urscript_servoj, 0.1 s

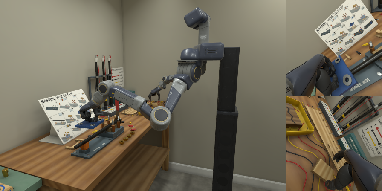R joints 74 75 -95 47 109 -44 -66, 536 -595 75, 9 -23 -97, 93 37 0, 69, tips 15 5 124, 24 89 125, 6 89 125, -10 40 66, -21 39 60. L joints 63 53 -54 83 47 -72 -3, 571 410 162, 6 0 -100, -100 1 -6, 3, tips 17 -33 107, 19 -56 109, 6 -45 63, -10 -43 56, -22 -42 51. Torso joints 652. Base. Camera -58 1200 501, 36 -91 -20, -93 -37 -2
servoj([1.2892, 1.3132, -1.6504, 0.8121, 1.8970, -0.7718, -1.1482]) # right
rq_move(71) # right
set_thumb([0.015, 0.005, 0.124]) # right
set_index([0.024, 0.089, 0.125]) # right
set_middle([0.006, 0.089, 0.125]) # right
set_ring([-0.010, 0.040, 0.066]) # right
set_little([-0.021, 0.039, 0.060]) # right
servoj([1.1071, 0.9250, -0.9409, 1.4472, 0.8159, -1.2615, -0.0584]) # left
rq_move(247) # left
set_thumb([0.017, -0.033, 0.107]) # left
set_index([0.019, -0.056, 0.109]) # left
set_middle([0.006, -0.045, 0.063]) # left
set_ring([-0.010, -0.043, 0.056]) # left
set_little([-0.022, -0.042, 0.051]) # left
set_torso([0.652])
set_base([0.000, 0.000, 0.0000])

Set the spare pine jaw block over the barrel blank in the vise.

servoj([1.2632, 1.2448, -1.6269, 0.7488, 1.8856, -0.7466, -1.2126]) # right
rq_move(70) # right
set_thumb([0.015, 0.004, 0.124]) # right
set_ring([-0.010, 0.040, 0.065]) # right
servoj([1.1071, 0.9296, -0.9395, 1.4553, 0.8162, -1.2700, -0.0525]) # left
rq_move(255) # left
set_thumb([0.018, -0.045, 0.099]) # left
set_index([0.024, -0.035, 0.090]) # left
set_middle([0.006, -0.045, 0.064]) # left
set_ring([-0.010, -0.042, 0.056]) # left
set_little([-0.021, -0.041, 0.051]) # left
set_base([0.000, 0.000, -0.0007])
